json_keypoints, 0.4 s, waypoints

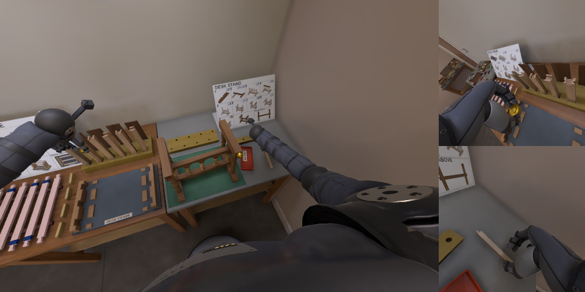R 520 -429 63, 0 -1 -100, 1 -100 1, 26, tips 15 26 125, 24 68 125, 6 68 125, -10 40 66, -22 39 60. L 597 369 315, 1 2 -100, -62 -79 -2, 19, tips 14 -26 124, 23 -60 125, 6 -61 125, -10 -42 56, -22 -42 51. Base. Head -18 55. Camera 119 -22 810, 55 -17 -82, -30 -95 0
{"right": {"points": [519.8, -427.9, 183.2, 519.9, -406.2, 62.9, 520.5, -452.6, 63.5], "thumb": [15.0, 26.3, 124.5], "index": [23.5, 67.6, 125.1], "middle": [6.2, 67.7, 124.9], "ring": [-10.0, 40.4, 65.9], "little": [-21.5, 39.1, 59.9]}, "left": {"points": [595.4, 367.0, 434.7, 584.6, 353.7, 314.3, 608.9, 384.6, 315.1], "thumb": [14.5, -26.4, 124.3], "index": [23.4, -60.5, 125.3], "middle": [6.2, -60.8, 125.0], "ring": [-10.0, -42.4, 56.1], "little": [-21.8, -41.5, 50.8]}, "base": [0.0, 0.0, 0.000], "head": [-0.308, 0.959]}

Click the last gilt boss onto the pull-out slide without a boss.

{"right": {"points": [520.0, -437.9, 163.0, 523.1, -416.4, 42.7, 517.4, -462.5, 43.3], "thumb": [15.1, 25.6, 123.8], "index": [23.6, 66.9, 125.6], "middle": [6.2, 67.7, 124.8], "little": [-21.0, 38.8, 59.5]}, "left": {"points": [595.5, 367.1, 434.7, 589.2, 359.7, 314.5, 604.3, 378.9, 315.0], "thumb": [16.5, -42.3, 120.2], "index": [21.9, -51.5, 122.3], "middle": [5.6, -53.9, 122.1], "ring": [-10.5, -41.9, 56.7], "little": [-21.1, -40.7, 51.4]}, "base": [-0.1, 0.0, 0.000], "head": [-0.306, 0.960]}
